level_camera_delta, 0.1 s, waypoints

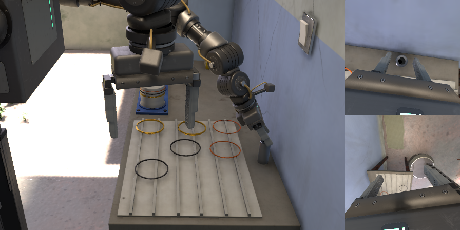R -26 291 511, 0 100 0, -96 0 -27, 110. L 303 609 1003, 57 82 -3, -6 0 -100, 59. Base. Camera 700, 1 47 88, 100 -2 0

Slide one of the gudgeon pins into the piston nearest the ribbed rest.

R500500500500500500500 L500532499500499501497 B499500500
